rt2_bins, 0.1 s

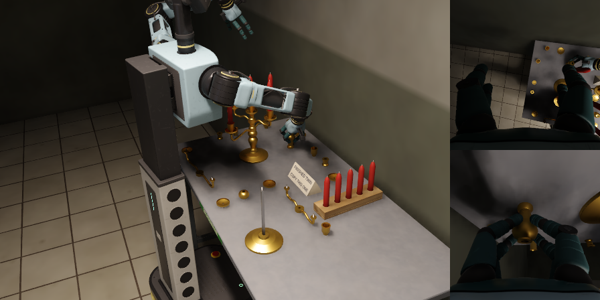R 533 35 816, 12 49 -87, -97 24 0, 9, tips 20 -10 129, 19 15 130, -19 21 131, -19 -20 131. L 462 320 1260, 45 10 -89, 0 -99 -11, 112, tips 19 66 131, 19 -66 131, -19 -66 131, -19 66 131. Base. Camera -579 -1466 1828, 40 77 -50, 87 -49 -7

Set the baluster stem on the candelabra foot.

0 128 124 142 128 128 117 255 128 128 128 128 127 127 128 128 128 128 129 127 128 128 128 128 128 128 0 128 128 128 128 128 128 128 128 128 128 128 128 128 128 128
